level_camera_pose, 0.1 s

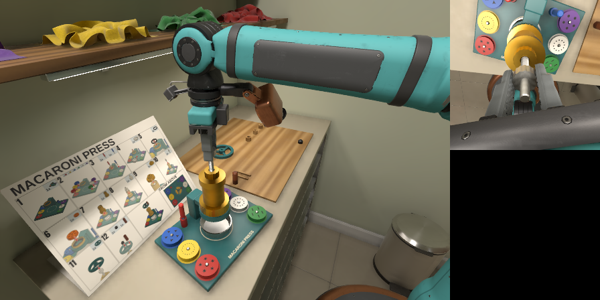R -46 284 455, 0 100 0, 18 0 98, 27. Camera 559, -2 52 85, 100 4 0
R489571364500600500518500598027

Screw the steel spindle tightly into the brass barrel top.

R489571364500600500518500598038
